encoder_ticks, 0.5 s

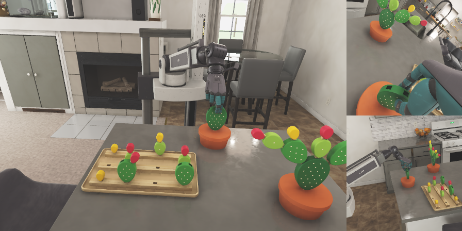R joints -12 107 40 -13 -73 23, 646 98 158, -1 1 -100, 98 -20 -2, 18, tips 14 28 122, 23 60 122, 10 62 122, -8 29 64, -17 31 56. Torso joints 625. Base. Camera 1416 -187 507, -89 12 -43, 13 99 2
1914,3263,40,1895,1213,2314,18,14,28,122,23,60,122,10,62,122,-8,29,64,-17,31,56,625,0,0,2048

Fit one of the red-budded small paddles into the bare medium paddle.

1973,3297,80,1946,1198,2241,34,15,23,122,24,71,123,6,72,123,-8,30,73,-18,31,68,625,0,0,2048
